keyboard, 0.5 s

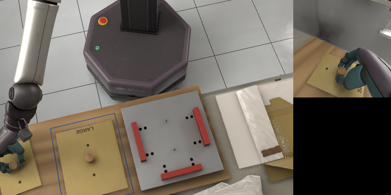R -367 1057 243, 17 90 -40, -92 1 -38, 18, tips 16 34 124, 23 67 124, 4 67 123, -10 40 66, -22 39 60. Camera 1094, 0 92 39, 100 0 0

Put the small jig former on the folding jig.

> d19 r61 w4 x15
